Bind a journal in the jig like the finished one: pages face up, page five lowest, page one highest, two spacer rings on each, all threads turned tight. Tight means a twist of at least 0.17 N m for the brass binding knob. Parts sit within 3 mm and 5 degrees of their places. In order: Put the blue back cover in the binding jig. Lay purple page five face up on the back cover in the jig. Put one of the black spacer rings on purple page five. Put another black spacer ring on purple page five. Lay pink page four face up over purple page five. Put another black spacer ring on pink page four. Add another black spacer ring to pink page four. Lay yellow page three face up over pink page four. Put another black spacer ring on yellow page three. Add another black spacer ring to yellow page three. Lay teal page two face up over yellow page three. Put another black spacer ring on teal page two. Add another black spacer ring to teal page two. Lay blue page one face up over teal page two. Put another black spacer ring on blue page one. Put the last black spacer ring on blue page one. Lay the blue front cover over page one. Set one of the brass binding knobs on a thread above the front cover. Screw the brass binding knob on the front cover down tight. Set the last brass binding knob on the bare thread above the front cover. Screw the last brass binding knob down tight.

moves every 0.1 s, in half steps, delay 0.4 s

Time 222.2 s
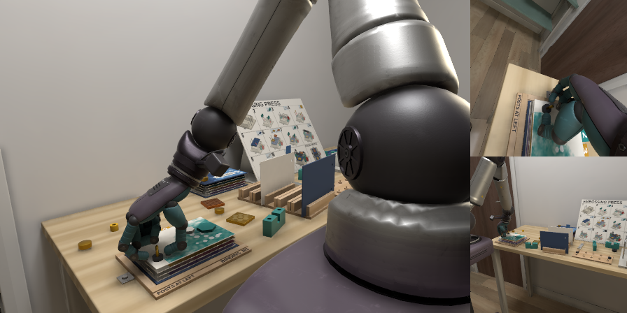C513 R464568362500600500406500465012t518527607i518566608m506543571r490541562l478540557e535443364

R501438498
R503440499
R503450499
R503468499
hold
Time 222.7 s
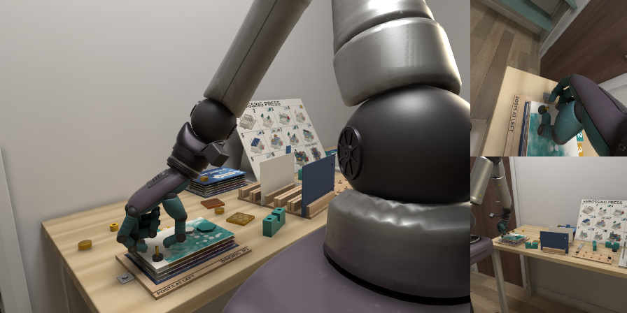C513 R464564362500600500406500465012t518528607i517567608m506543574r491540565l479539560e535439358

R502494501
hold
hold
hold
Rt500499501i500501502m500500501
